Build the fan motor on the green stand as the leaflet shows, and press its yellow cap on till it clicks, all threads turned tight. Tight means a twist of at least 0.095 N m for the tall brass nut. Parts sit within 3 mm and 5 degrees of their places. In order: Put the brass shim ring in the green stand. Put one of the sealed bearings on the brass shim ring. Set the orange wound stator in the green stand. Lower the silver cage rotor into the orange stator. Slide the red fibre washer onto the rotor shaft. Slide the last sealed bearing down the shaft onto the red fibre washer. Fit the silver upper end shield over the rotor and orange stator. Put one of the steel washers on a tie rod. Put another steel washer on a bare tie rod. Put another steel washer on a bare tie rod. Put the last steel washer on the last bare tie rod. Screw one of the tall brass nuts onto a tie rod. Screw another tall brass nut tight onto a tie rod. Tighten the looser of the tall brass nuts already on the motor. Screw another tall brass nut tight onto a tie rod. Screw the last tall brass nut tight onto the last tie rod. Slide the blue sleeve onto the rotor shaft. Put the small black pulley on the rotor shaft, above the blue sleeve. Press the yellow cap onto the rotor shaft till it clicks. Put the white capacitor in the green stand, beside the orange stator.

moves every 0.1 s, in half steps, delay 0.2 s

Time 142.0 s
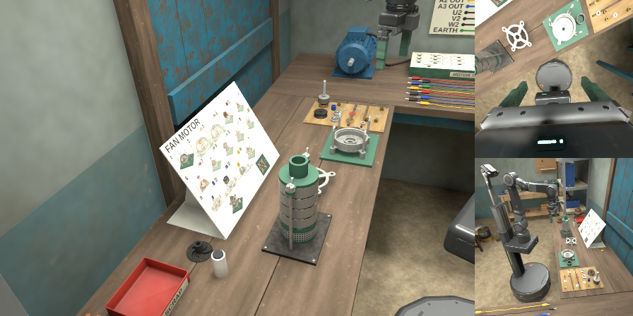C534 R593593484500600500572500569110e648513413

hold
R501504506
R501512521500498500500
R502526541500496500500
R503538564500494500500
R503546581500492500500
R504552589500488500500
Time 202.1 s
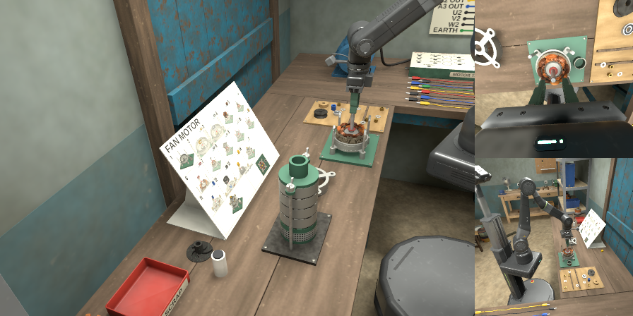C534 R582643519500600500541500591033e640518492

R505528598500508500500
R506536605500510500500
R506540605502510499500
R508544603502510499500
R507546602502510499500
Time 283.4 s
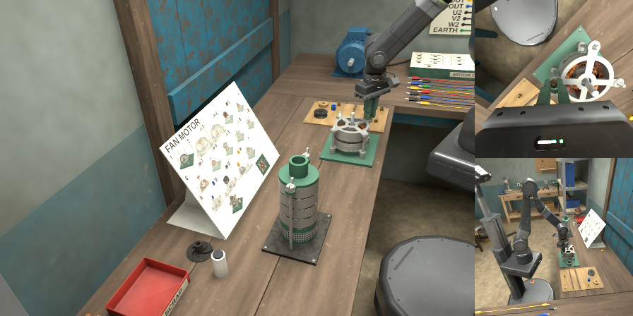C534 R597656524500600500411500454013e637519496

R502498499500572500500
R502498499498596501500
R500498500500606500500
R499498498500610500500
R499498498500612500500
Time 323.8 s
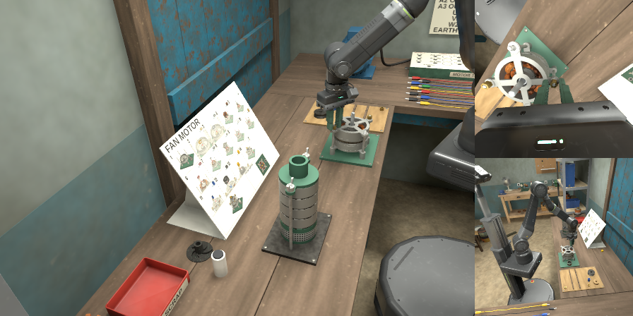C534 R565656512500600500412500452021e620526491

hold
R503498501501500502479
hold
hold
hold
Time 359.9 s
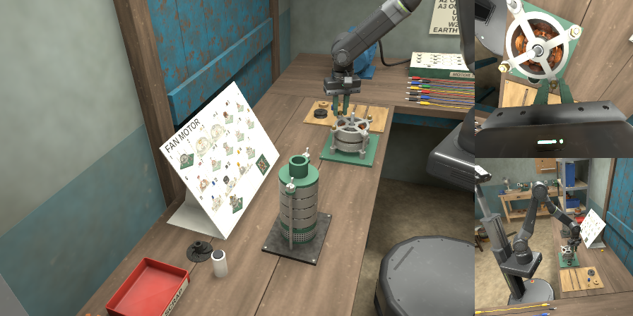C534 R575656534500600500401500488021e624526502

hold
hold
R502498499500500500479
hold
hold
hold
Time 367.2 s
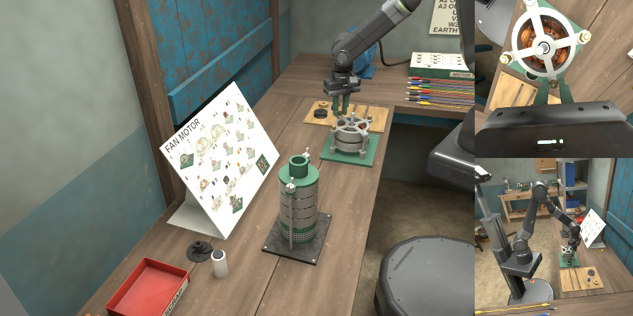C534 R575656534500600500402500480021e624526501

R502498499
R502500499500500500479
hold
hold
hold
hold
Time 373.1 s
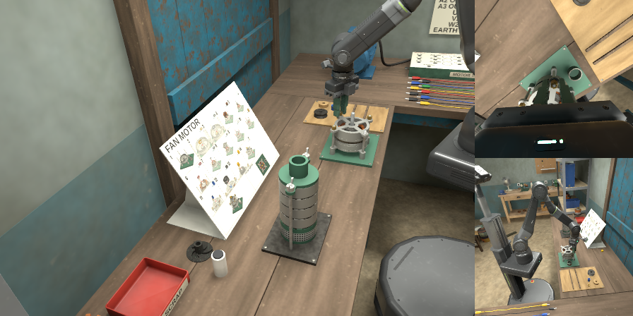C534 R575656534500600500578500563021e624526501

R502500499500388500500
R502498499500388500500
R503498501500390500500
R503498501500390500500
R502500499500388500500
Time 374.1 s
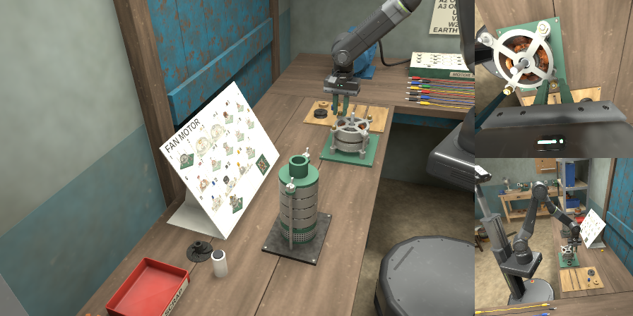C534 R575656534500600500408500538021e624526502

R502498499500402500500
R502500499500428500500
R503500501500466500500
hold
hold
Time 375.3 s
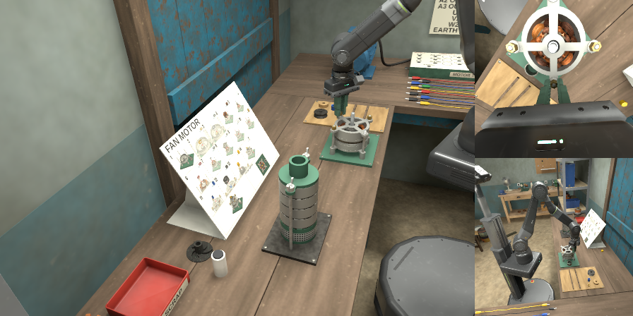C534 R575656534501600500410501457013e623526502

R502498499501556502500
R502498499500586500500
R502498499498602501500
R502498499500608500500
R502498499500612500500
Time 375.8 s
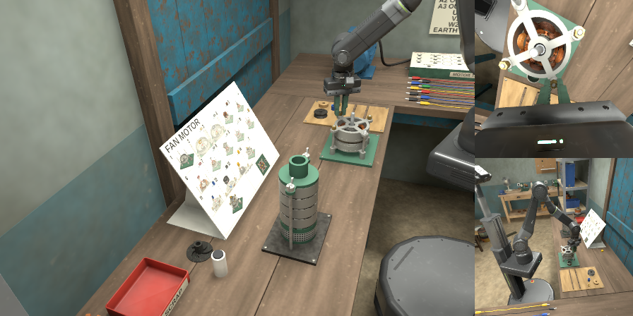C534 R575656534500600500400500502013e624526501

R500498500500612500500
R500498500500612500500
R500498500500612500500
R500498500500612500500
R500498500500612500500
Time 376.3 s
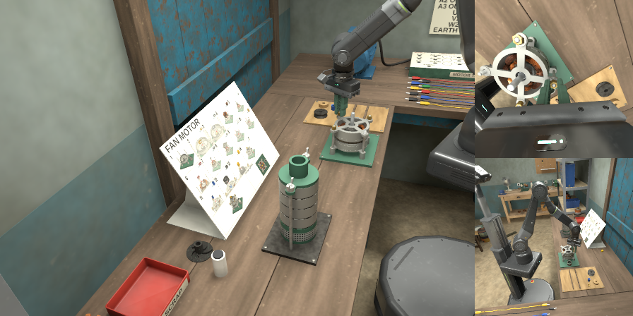C534 R575656534500600500450500587013e624526502

R500498500500612500500
R500498500500612500500
R500498500500612500500
R500498500500612500500
R501498502502612499500
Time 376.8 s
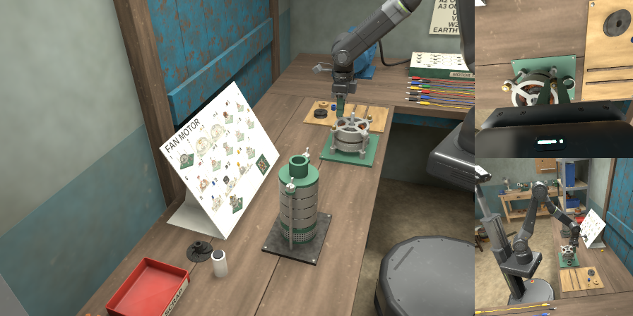C534 R575656534500600500549500587013e624526502

R501498502502612499500
R501498502500612500500
R501498502501612502500
R501498502501612502500
R501498502500612500500
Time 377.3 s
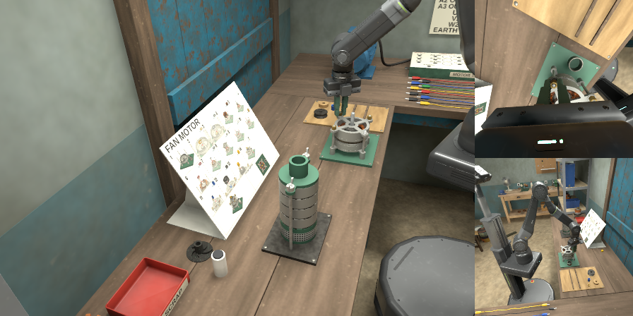C534 R575656534500600500600500501013e623526502

R501498502500612500500
R503498501500612500500
R503498501500612500500
R503498501502606499500
R503496501502598499500
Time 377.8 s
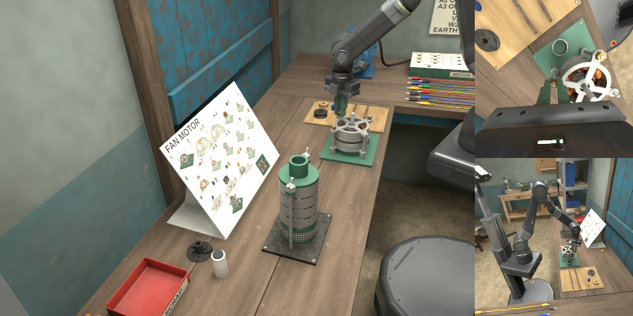C534 R575656534500600499552500415013e623526502

R503496501500572500500
R503496501500534500500
hold
hold
R503496501500500500510
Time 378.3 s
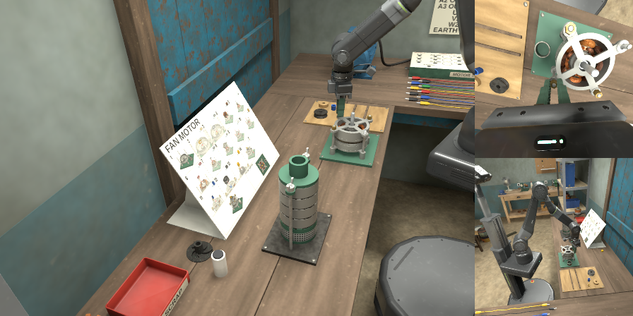C534 R575656534500600500492500400013e624526502

R503496501500500500508
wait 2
R502498499
hold
R502500499500494500500
R503498501500464500500
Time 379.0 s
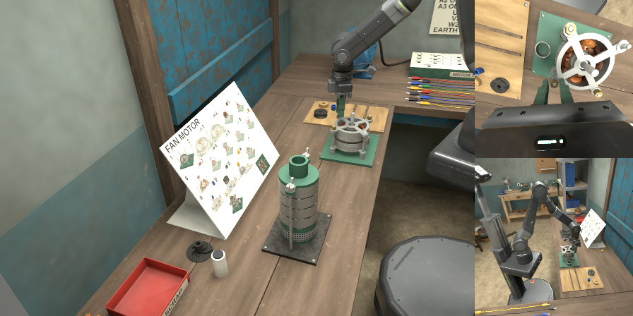C534 R575656534500600500492500400021e624526502

R503498501500428500500
R502500499500404500500
R502500499500394500500
R502498499500390500500
R502498499500388500500
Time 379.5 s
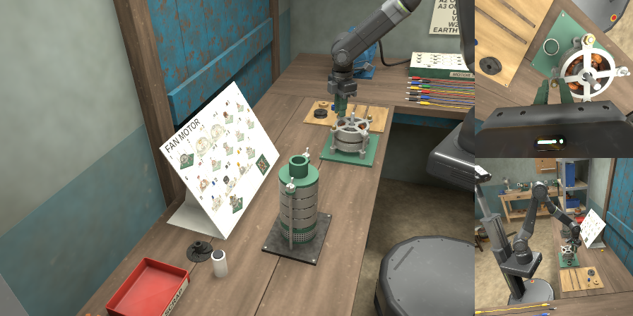C534 R575656534500600500537500407021e623526502

R503498501500388500500
R503500501500388500500
R503500501498388501500
R502498499500388500500
R502498499500388500500
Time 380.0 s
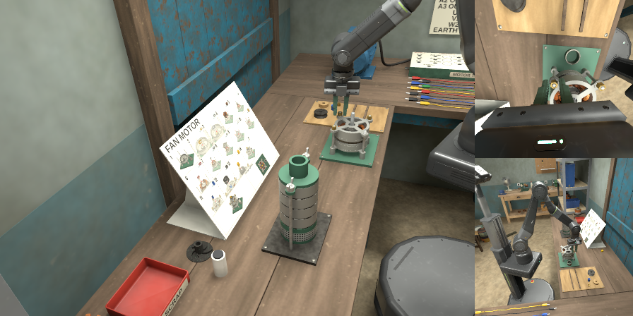C534 R575656534500600500599500484021e624526501

R502498499500388500500
R503500501500388500500
R503498501500388500500
R502498499500388500500
R502498499500388500500
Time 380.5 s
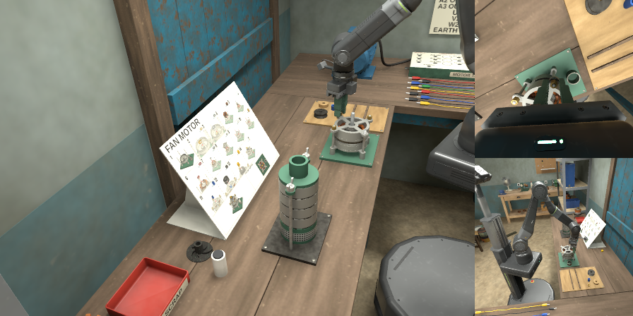C534 R575656534500600500564500577021e624526501

R502500499500388500500
R502500499500388500500
R500498500500388500500
R503498501500388500500
R503498501500388500500
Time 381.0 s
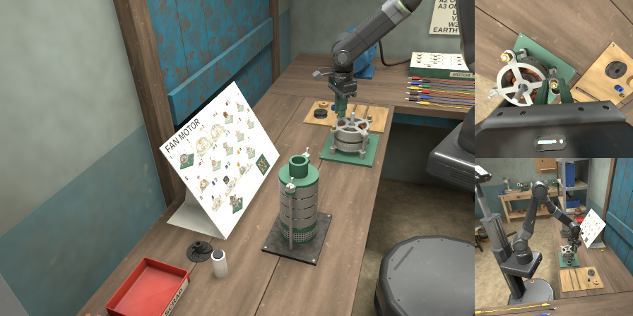C534 R575656534500600500466500594021e624526502

R502498499500388500500
R502498499500388500500
R502500499500390500500
R503500501500398500500
R503498501500412500500
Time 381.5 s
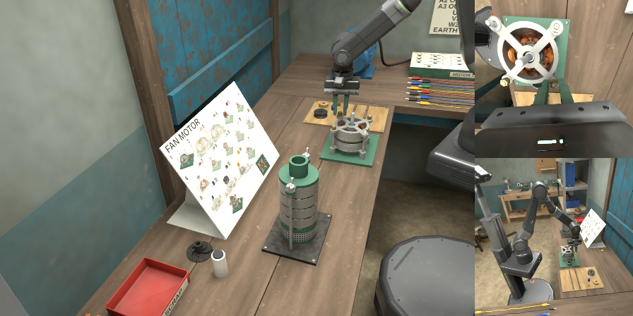C534 R575656534500600500404500528021e624526502

R503498501498446501500
hold
R502500499501498502500
R502498499501500502479
R502498499500500500500
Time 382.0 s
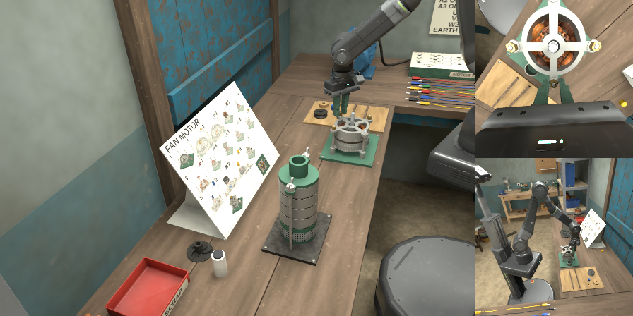C534 R575656534500600499410500457021e624526502

hold
hold
hold
hold
R502500499500506500500
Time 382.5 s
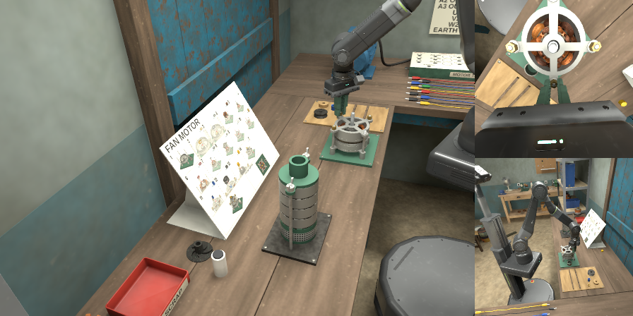C534 R575656534500600500410500457013e624526502

R502500499500532500500
R502500499500562500500
R502498499500588500500
R502498499500602500500
R502498499500610500500
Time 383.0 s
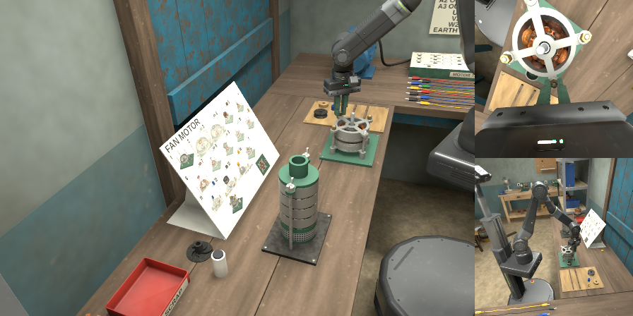C534 R575656534500600500401500487013e624526502

R502498499500612500500
R500498500500612500500
R500498500500612500500
R500498500500612500500
R500498500500612500500
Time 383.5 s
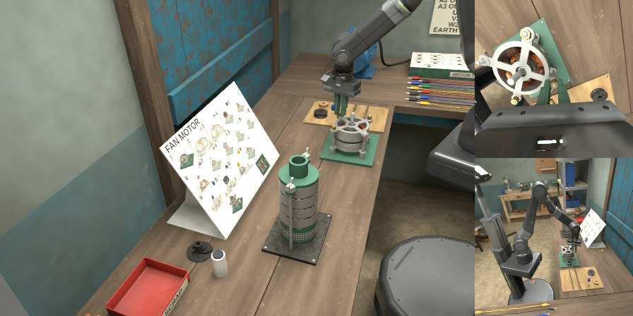C534 R575656534500600500437500578013e624526502

R500498500500612500500
R500498500500612500500
R500498500500612500500
R500498500500612500500
R500498500500612500500
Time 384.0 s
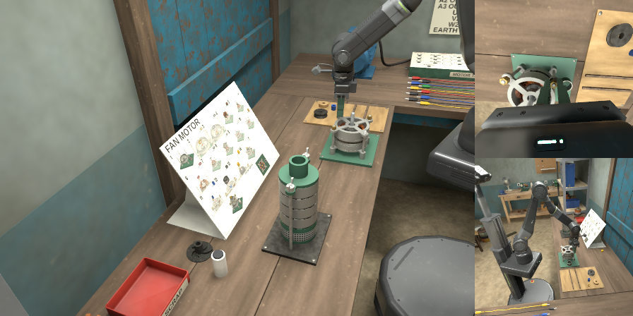C534 R575656534500600500535500594013e624526502

R501498502500612500500
R501498502500612500500
R501498502500612500500
R501498502500612500500
R501498502500612500500
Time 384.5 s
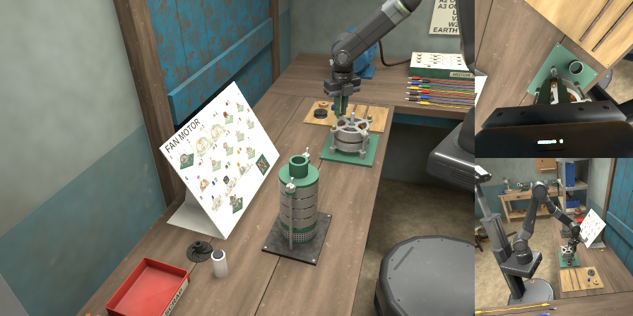C534 R575656534500600500599500517013e624526502

R501498502500612500500
R501498502500610500500
R503498501500598500500
R503498501500580500500
R502498499500548500500
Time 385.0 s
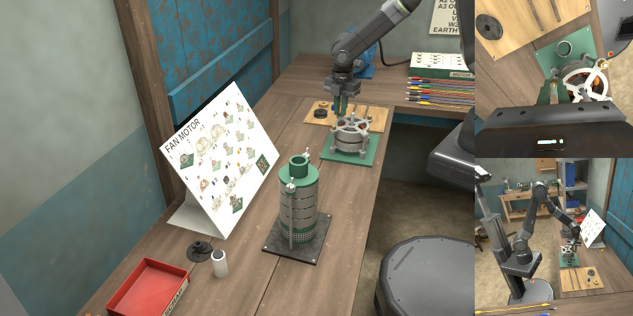C534 R575656534500600500573500432013e623526502

R500498500
hold
hold
R500498500500502500510
R500498500500502500508
hold
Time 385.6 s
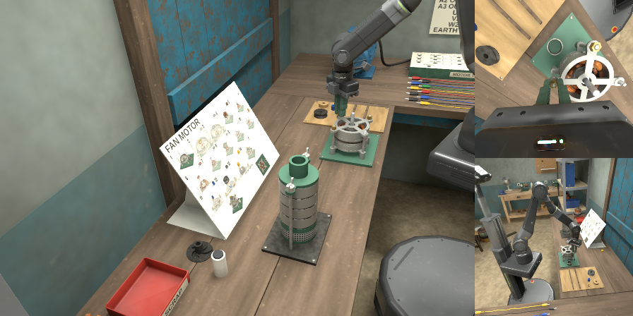C534 R575656534500600499543499410014e623526502

hold
R504490500
R504474500
R504464502500496500500
R504464510501492502500
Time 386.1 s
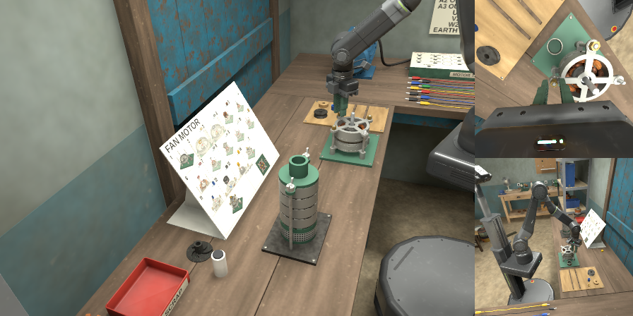C534 R575655534500600499542499409022e624526502

R508478528500478500505
R515496554500454500500
R519512575500428500500
R522520585500408500500
R522526585500396500500
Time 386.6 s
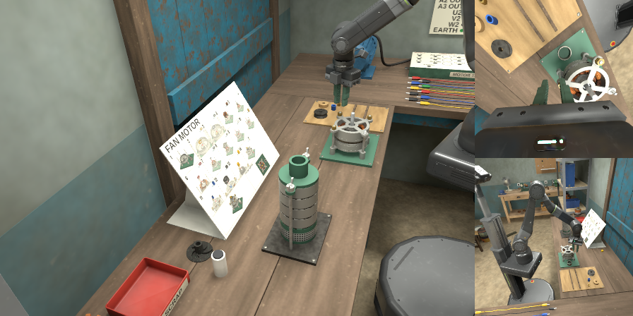C534 R577650542500600500564500423027e628524503

R521526579501392502500
R521526574503390501500
R518526571502390499500
R518526571500392500500
R518526571500392500500
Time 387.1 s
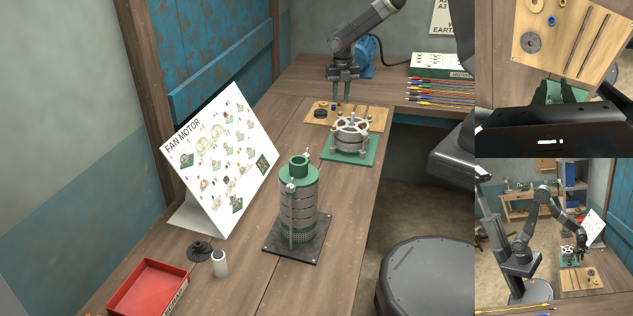C534 R582657564500600500600500509027e624529516

R519528573501390502500
R521530574503390501500
R521530579502396499500
R520530582502402499500
R521528574500416500500
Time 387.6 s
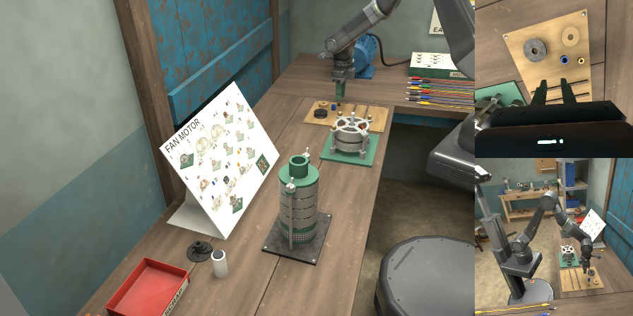C534 R587665584500600500546500589027e621537530

R518522562500438500500
R512520542501462502500
R506520520501482502500
R501514506
hold
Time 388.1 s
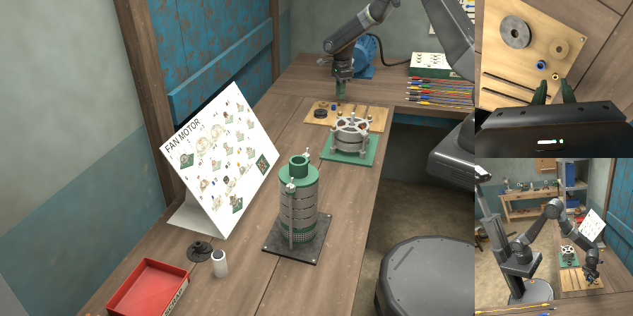C534 R591672600500600499489500599027e620546543

R502500499502500499500
hold
R501498497
R501502497500498500500
R501508497500494500500
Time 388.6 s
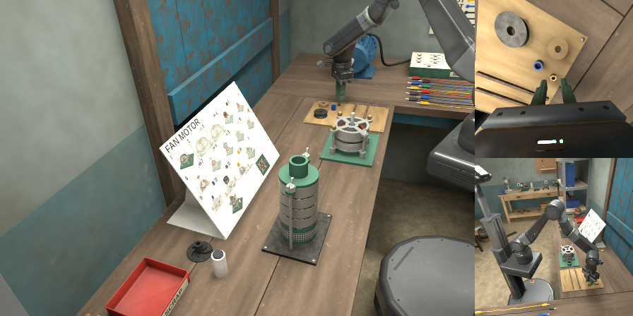C534 R591673601500600500488500599027e620547545

R499518498500490500500
R499528498500488500500
R499530498500492500500
R501524497500496500500
R502514499
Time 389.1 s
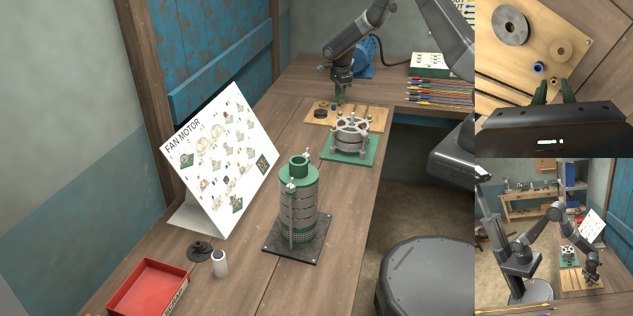C534 R590678601500600500481500598027e618549546

hold
hold
R501498497501500502473
hold
R502498499500500500500
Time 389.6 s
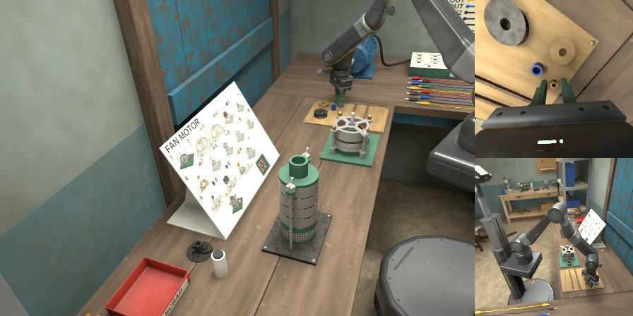C534 R591681601500600500480500598027e617551547

hold
hold
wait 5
R499498498
hold
hold
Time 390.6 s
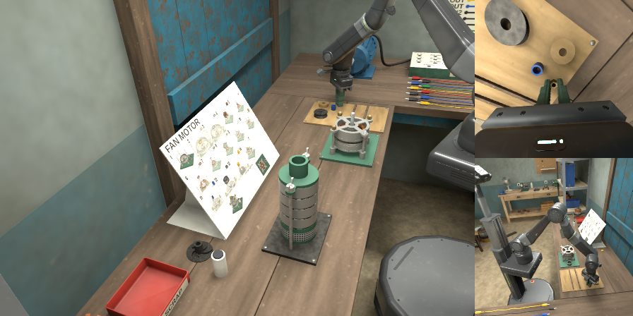C534 R591681601500600500480500598013e617551547

hold
R501482497
R501466494
R501450478500494500500
R500444458500484500500
R498444428500470500500
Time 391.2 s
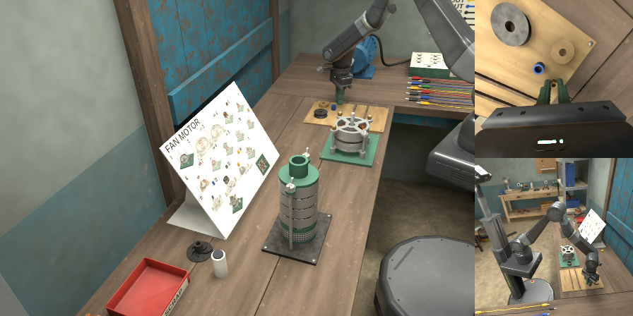C534 R590678600500600500480500598013e618549546

R498448407500458500500
R498454395500446500500
R497458393500438500500
R497460393499432498500
R500458394497428499500
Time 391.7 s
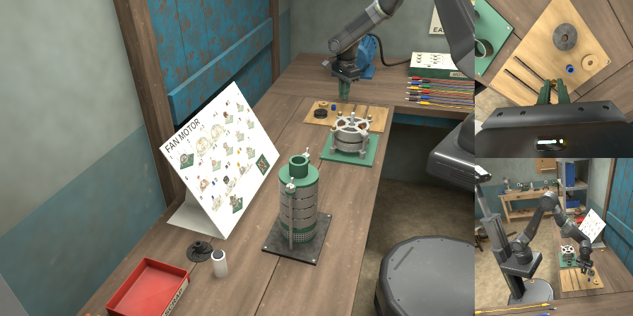C534 R590664581500600501451499587013e623535530

R500458394498426501500
R497460393498424501500
R497462393499422498500
R499462392499422498500
R499464392498424501500
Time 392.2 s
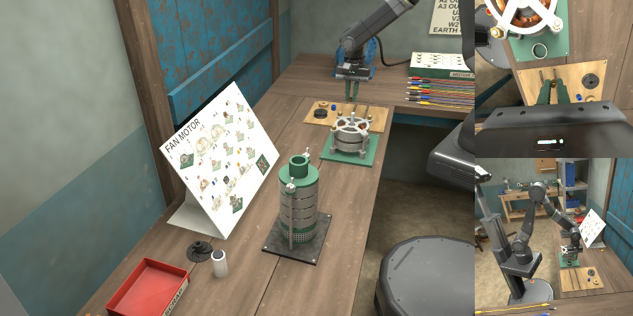C534 R589654555500600500410499544013e631524510

R499466392498426501500
R498468391498430501500
R498472391498436501500
R497480401498446501500
R497492412499458498500
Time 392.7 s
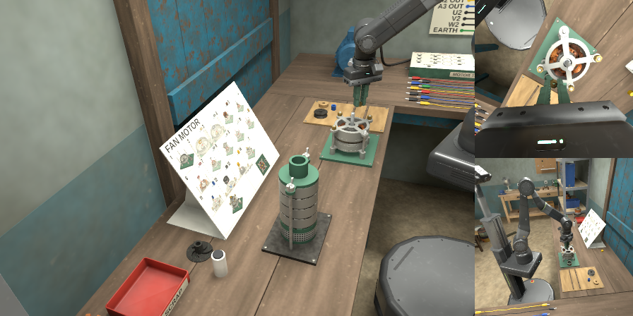C534 R588644523500600500405500468013e643517493

R498508433499472498500
R497520454498484501500
R500526477498494501500
R500524493
R500516500
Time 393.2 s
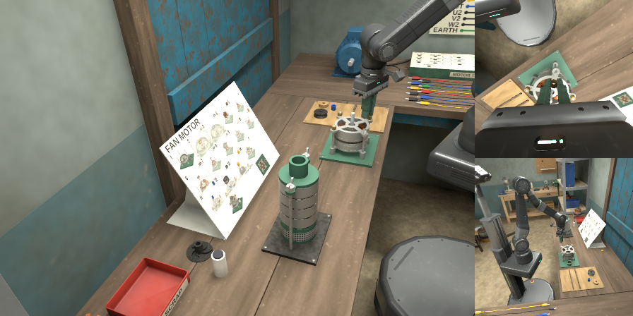C534 R587644502500600500422500437013e647516486

hold
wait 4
R501500502
hold
hold
R501498502
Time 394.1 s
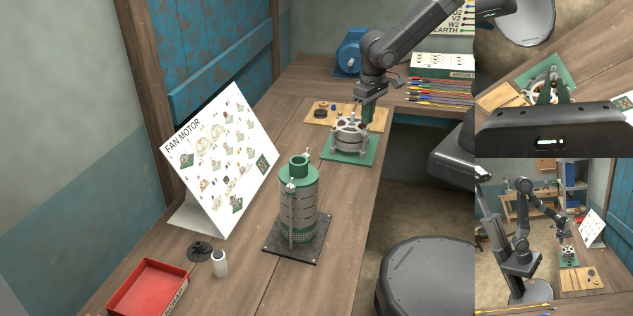C534 R587647502500600500422500437013e644517486

hold
R501502502
R501514502
R501526502
R498526501
R498520501
R501516502
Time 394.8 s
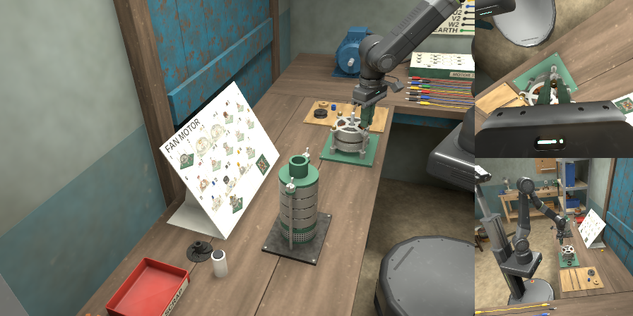C534 R587651502500600500422500437013e641518486

R503514501
R503514501
R501512502
R500506500
R501504502
